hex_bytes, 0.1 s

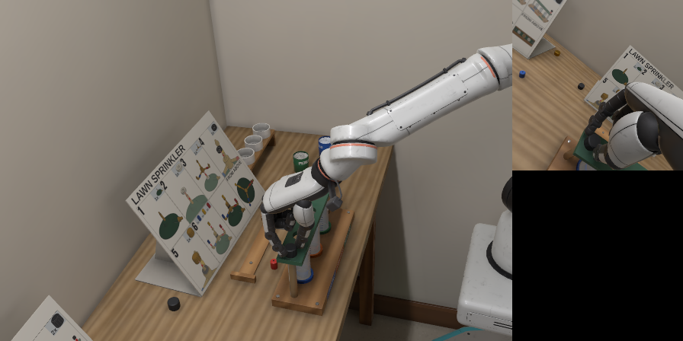R -8 865 957, 0 100 1, -95 0 30, 0, tips 5 50 177, 37 79 178, 10 63 99, -14 59 88, -31 57 79. Base. Camera 1046, -5 57 82, 100 9 0

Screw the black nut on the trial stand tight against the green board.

800800800800800800FFF8157FA8007EC805802800800800800800800800800800800800800
